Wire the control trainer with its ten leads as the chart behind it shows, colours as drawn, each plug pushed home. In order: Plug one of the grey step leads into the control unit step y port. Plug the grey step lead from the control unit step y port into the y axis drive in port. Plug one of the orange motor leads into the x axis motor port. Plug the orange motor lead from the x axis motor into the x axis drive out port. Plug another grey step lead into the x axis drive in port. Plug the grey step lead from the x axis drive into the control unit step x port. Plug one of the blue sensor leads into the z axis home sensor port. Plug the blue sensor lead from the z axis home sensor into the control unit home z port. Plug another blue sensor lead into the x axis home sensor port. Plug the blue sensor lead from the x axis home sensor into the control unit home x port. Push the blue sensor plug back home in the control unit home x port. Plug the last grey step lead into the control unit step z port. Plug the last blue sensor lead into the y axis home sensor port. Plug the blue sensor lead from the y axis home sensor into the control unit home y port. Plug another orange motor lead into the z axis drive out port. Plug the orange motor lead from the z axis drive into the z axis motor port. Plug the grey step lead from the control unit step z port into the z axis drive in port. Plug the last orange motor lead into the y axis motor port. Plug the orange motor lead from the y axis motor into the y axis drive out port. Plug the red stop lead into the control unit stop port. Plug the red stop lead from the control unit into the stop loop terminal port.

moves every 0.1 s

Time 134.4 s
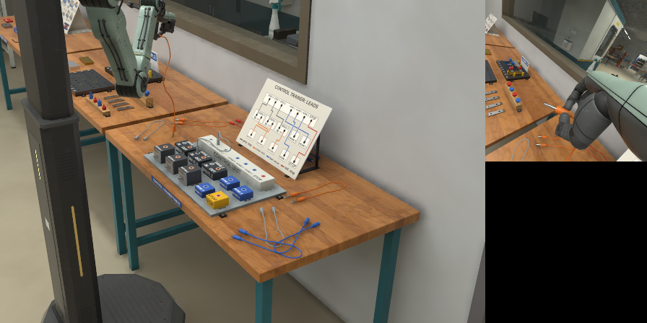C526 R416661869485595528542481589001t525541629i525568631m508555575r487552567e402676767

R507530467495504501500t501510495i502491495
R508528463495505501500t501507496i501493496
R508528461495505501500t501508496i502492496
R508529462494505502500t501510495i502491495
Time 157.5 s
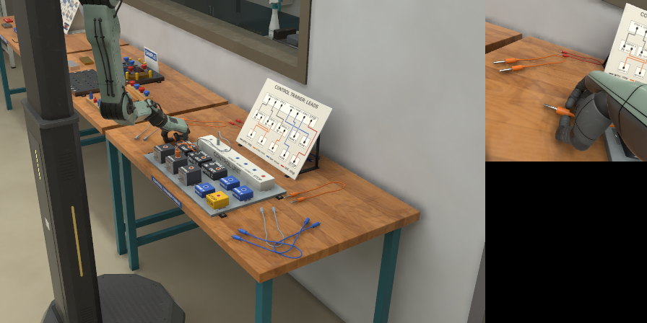C526 R430769850495594533593492537006t523538628i524574631m508552590r487548580e393685738

Ri500495500
Rt499502501i500495500
Ri500495500
Rt499498500i500498499r500500499
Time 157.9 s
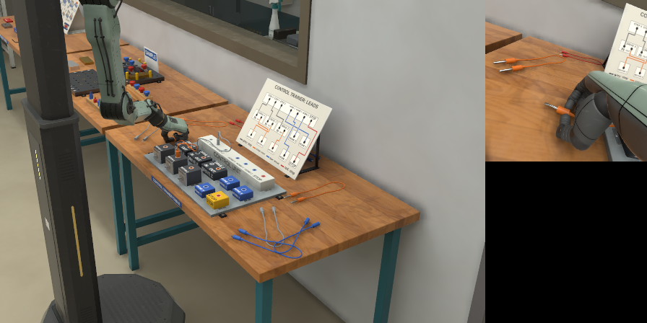C526 R430769850496594533593491537002t523539628i524570631m508552590r487548580e393685738

Rt500502499i501496498m500500497r500500497
Rt500503499i501495498m500499496r500500496
Rm500500496r500500496
Rm500500496r500500496
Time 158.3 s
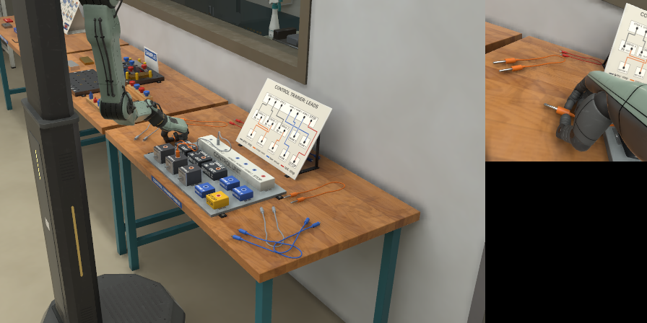C526 R431769850496594533593491537001t523539628i525568631m508552585r487548576e393685738

Rm500500496r500500497
Rm500500496r500500497
R500501500t500506498i501494496m500500497r500501497
R500499500t501509497i502490495m500501497
